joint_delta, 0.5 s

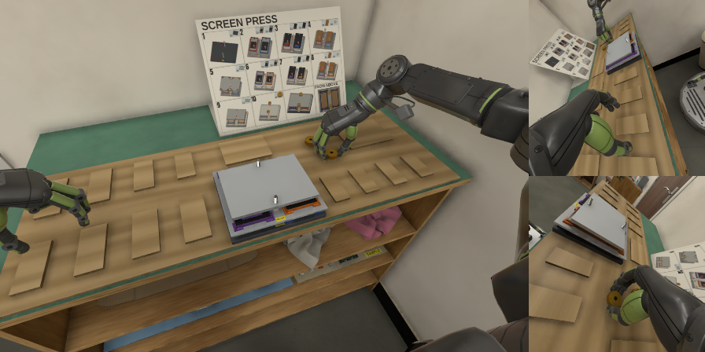R joints 93 59 -102 67 132 -70 -77, 525 -358 24, 0 1 -100, 25 97 1, 24, tips 15 28 124, 24 67 125, 7 67 125, -10 42 57, -22 41 52. L joints 93 69 -85 112 111 -65 -29, 420 221 106, 0 0 -100, -35 93 0, 70, tips 15 -5 125, 24 -89 125, 6 -90 125, -10 -40 66, -22 -39 59. Torso joints 295. Base. Head -19 46. Camera 98 -26 465, 66 -23 -72, -32 -95 0

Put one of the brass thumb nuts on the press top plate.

R591495489507499434551485t501518495i499491498m500491497r500500500l500500500 L500501500501500500500500t500500500i500500500m500500500r500500500l500500500 B500500500
